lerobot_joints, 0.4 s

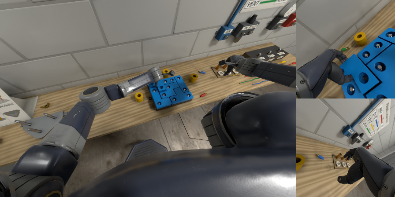R joints 98 104 -121 92 29 -24 84, 412 -651 201, 20 -27 -94, 75 -57 33, 68, tips 15 5 125, 24 88 126, 7 88 126, -10 40 66, -22 39 59. L joints -22 66 -79 47 32 -62 72, 537 -212 71, -2 -7 -100, -99 17 1, 49, tips 15 -14 124, 24 -79 126, 7 -76 125, -10 -43 56, -22 -41 51. Torso joints 666. Base. Head -17 60. Camera 97 -23 660, 47 -15 -87, -30 -96 0
{"right_j1.pos": 98.5, "right_j2.pos": 103.8, "right_j3.pos": -121.0, "right_j4.pos": 91.9, "right_j5.pos": 29.3, "right_j6.pos": -24.0, "right_j7.pos": 84.5, "right_grip.pos": 71, "right_thumb_x.pos": 14.6, "right_thumb_y.pos": 5.4, "right_thumb_z.pos": 124.6, "right_index_x.pos": 23.9, "right_index_y.pos": 88.2, "right_index_z.pos": 125.5, "right_middle_x.pos": 6.5, "right_middle_y.pos": 88.3, "right_middle_z.pos": 125.8, "right_ring_x.pos": -10.1, "right_ring_y.pos": 40.3, "right_ring_z.pos": 65.9, "right_little_x.pos": -21.7, "right_little_y.pos": 39.4, "right_little_z.pos": 59.1, "left_j1.pos": -22.5, "left_j2.pos": 66.5, "left_j3.pos": -79.1, "left_j4.pos": 47.3, "left_j5.pos": 32.1, "left_j6.pos": -62.3, "left_j7.pos": 71.9, "left_grip.pos": 51, "left_thumb_x.pos": 15.3, "left_thumb_y.pos": -14.3, "left_thumb_z.pos": 124.5, "left_index_x.pos": 24.1, "left_index_y.pos": -79.4, "left_index_z.pos": 125.7, "left_middle_x.pos": 6.7, "left_middle_y.pos": -76.4, "left_middle_z.pos": 125.4, "left_ring_x.pos": -10.4, "left_ring_y.pos": -42.6, "left_ring_z.pos": 56.0, "left_little_x.pos": -21.8, "left_little_y.pos": -41.5, "left_little_z.pos": 51.3, "t1.pos": 666.2, "forward.pos": 0.0, "left.pos": 0.0, "turn_left.pos": 0.0, "pan.pos": -17.2, "tilt.pos": 60.1}

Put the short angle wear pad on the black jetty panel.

{"right_j1.pos": 98.4, "right_j2.pos": 103.8, "right_j3.pos": -121.0, "right_j4.pos": 91.9, "right_j5.pos": 29.4, "right_j6.pos": -24.0, "right_j7.pos": 84.4, "right_grip.pos": 71, "right_thumb_x.pos": 15.0, "right_thumb_y.pos": 5.2, "right_thumb_z.pos": 124.6, "right_index_x.pos": 23.9, "right_index_y.pos": 87.5, "right_index_z.pos": 125.4, "right_middle_x.pos": 6.5, "right_middle_y.pos": 88.5, "right_middle_z.pos": 125.8, "right_ring_x.pos": -10.2, "right_ring_y.pos": 40.2, "right_ring_z.pos": 65.9, "right_little_x.pos": -21.4, "right_little_y.pos": 39.4, "right_little_z.pos": 58.8, "left_j1.pos": -22.6, "left_j2.pos": 66.1, "left_j3.pos": -79.1, "left_j4.pos": 46.8, "left_j5.pos": 31.8, "left_j6.pos": -61.8, "left_j7.pos": 71.9, "left_grip.pos": 35, "left_thumb_x.pos": 17.0, "left_thumb_y.pos": -37.4, "left_thumb_z.pos": 120.5, "left_index_x.pos": 23.0, "left_index_y.pos": -67.9, "left_index_z.pos": 124.3, "left_middle_x.pos": 6.0, "left_middle_y.pos": -65.7, "left_middle_z.pos": 122.6, "left_ring_x.pos": -10.1, "left_ring_y.pos": -42.3, "left_ring_z.pos": 56.1, "left_little_x.pos": -21.4, "left_little_y.pos": -41.4, "left_little_z.pos": 51.2, "t1.pos": 666.2, "forward.pos": 0.0, "left.pos": -0.2, "turn_left.pos": 0.0, "pan.pos": -17.1, "tilt.pos": 60.1}
